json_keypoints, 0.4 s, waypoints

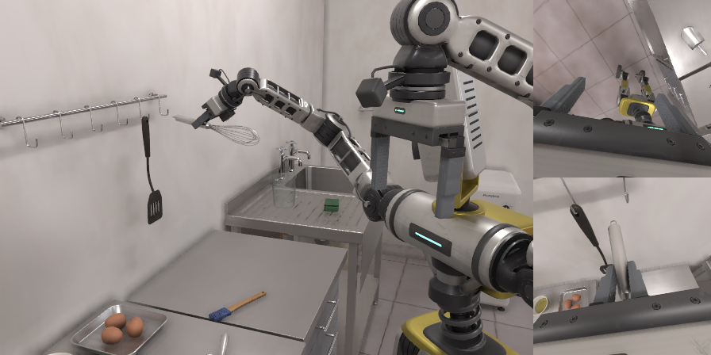R 410 -648 509, 53 -60 -59, -71 -70 7, 19. L 376 222 540, 0 0 -100, 0 -100 0, 110. Camera 760 646 719, -39 -88 -28, -91 40 -1
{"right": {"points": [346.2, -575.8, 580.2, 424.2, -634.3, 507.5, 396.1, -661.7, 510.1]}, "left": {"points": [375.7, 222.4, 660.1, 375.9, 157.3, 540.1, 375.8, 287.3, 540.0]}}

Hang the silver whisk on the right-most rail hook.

{"right": {"points": [337.3, -602.4, 624.5, 414.9, -657.8, 551.0, 401.0, -672.1, 549.7]}, "left": {"points": [375.8, 222.5, 660.1, 376.0, 157.4, 540.2, 375.8, 287.4, 540.1]}}
